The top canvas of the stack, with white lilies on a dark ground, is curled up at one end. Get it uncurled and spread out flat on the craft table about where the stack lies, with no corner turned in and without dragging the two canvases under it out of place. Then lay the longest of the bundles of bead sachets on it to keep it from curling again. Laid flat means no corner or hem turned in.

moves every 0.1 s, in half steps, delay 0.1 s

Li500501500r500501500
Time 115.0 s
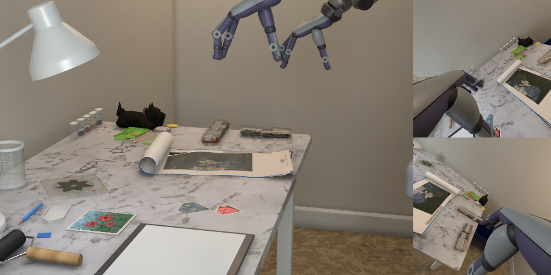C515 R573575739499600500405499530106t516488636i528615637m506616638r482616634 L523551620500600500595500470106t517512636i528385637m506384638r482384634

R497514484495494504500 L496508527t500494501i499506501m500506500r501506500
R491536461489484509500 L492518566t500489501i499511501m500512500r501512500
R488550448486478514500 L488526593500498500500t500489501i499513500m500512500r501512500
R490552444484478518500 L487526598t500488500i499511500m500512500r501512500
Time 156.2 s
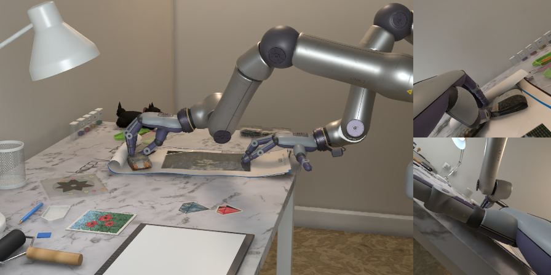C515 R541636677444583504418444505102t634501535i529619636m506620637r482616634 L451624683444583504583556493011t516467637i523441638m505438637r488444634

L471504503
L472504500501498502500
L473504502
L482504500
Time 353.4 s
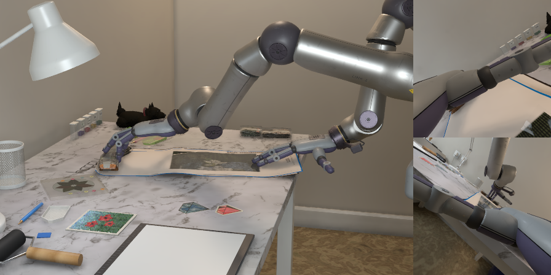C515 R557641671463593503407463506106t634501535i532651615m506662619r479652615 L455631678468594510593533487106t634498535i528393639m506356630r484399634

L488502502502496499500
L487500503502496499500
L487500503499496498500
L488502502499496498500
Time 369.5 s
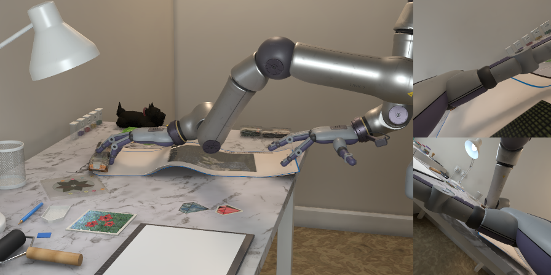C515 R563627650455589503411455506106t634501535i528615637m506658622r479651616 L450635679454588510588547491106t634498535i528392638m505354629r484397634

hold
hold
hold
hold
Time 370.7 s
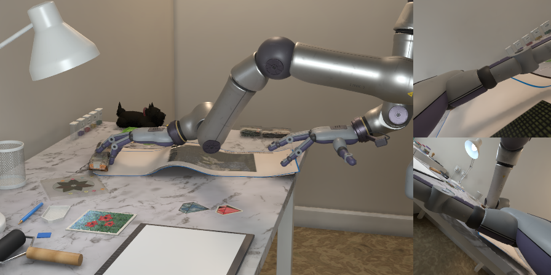C515 R563627650455589503411455506106t634501535i528615637m505658622r479651616 L450635679454588510588547491106t634498535i528392638m506354629r484397634

hold
hold
hold
hold
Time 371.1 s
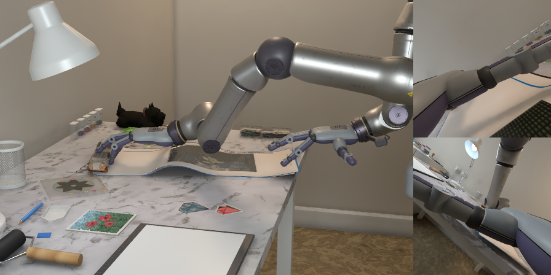C515 R563627650455589503411455506106t634501535i528615637m506658622r479651616 L450635679454588510588547491106t634498535i528392638m506354629r484397634

hold
hold
hold
hold
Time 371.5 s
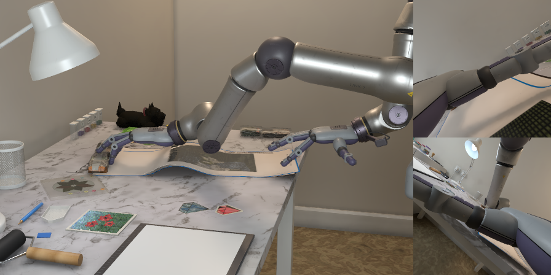C515 R563627650455589503411455506106t634501535i528615637m506658622r479651616 L450635679454588510588547491106t634498535i528392638m505354629r484397634

hold
hold
hold
hold
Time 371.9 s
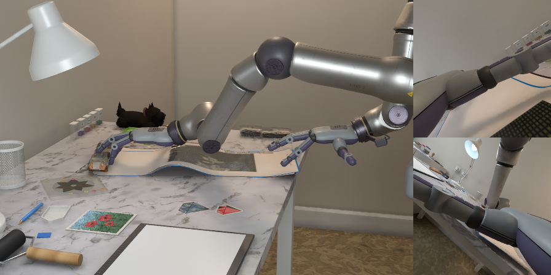C515 R563627650455589503411455506106t634501535i528615637m506658622r479651616 L450635679454588510588547491106t634498535i528392638m505354629r484397634

hold
hold
hold
hold
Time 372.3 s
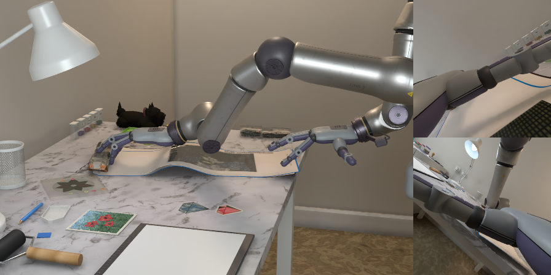C515 R563627650455589503411455506106t634501535i528615637m506658622r479651616 L450635679454588510588547491106t634498535i528392638m506354629r484397634

hold
hold
hold
hold
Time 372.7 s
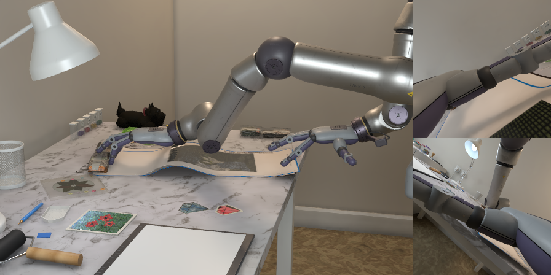C515 R563627650455589503411455506106t634501535i528615637m506658622r479651616 L450635679454588510588547491106t634498535i528392638m506354629r484397634

hold
hold
hold
hold
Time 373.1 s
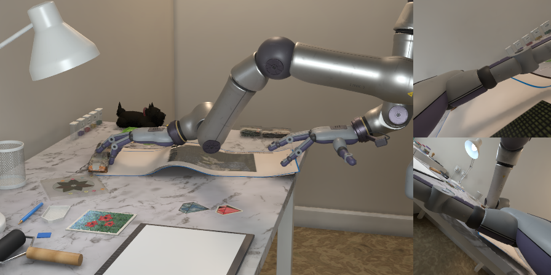C515 R563627650455589503411455506106t634501535i528615637m506658622r479651616 L450635679454588510588547491106t634498535i528392638m506354629r484397634

hold
hold
R497512503
R494524502
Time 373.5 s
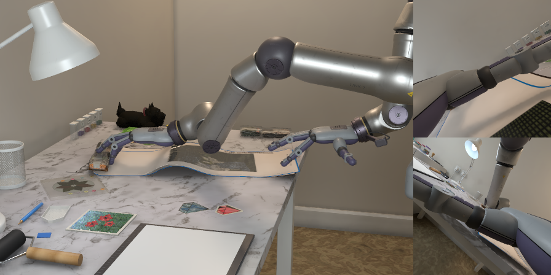C515 R563627650455589503411455506106t634501535i528615637m506658622r479651616 L450635679454588510588547491106t634498535i528392638m506354629r484397634

R493528504
R495526504
R500520503
R503516500
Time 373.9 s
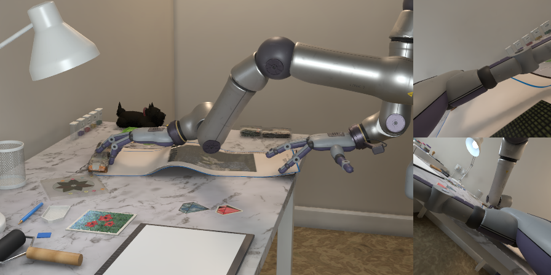C515 R562633650455589503411455506106t634501535i528615637m505658622r479651616 L450635679454588510588547491106t634498535i528392638m506354629r484397634

R504512499
R506512501
R507514499
R507516499
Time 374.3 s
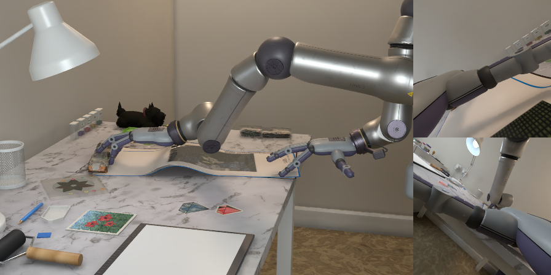C515 R563635650454589503412454506106t634501535i529618636m506658622r479651616 L450635679454588510588547491106t634498535i528392638m505354629r484397634

R507518499
R507518499
R506516501
hold
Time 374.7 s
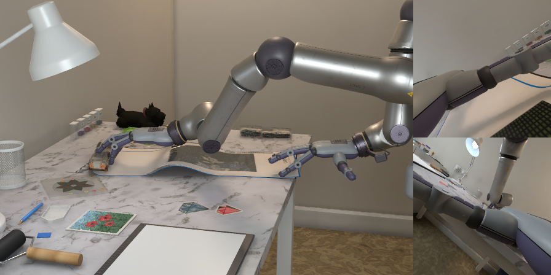C515 R563636650452588503412452507106t634501535i529623634m506658622r479651616 L450635679454588510588547491106t634498535i528392638m506354629r484397634

R504514499
hold
hold
hold
